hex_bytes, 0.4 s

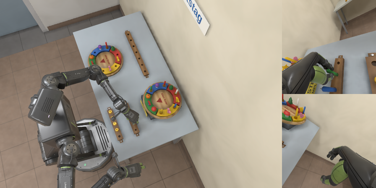R -25 1478 73, 5 100 1, 97 -5 23, 60, tips 15 9 125, 24 84 126, 6 84 125, -10 40 66, -21 39 60. L -47 1641 404, 5 100 -3, -84 6 55, 5, tips 15 -35 125, 24 -55 127, 6 -56 126, -10 -40 66, -22 -39 59. Base. Camera 1712, 1 93 36, 100 -1 0

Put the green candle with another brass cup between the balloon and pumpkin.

8008008008008008005EE8008008008008008008008008008008008008008008007FE7FD7A4800800800FFF81A7587C67FD8267E68018157DC8017FE7EA80B7FE7D9800800800
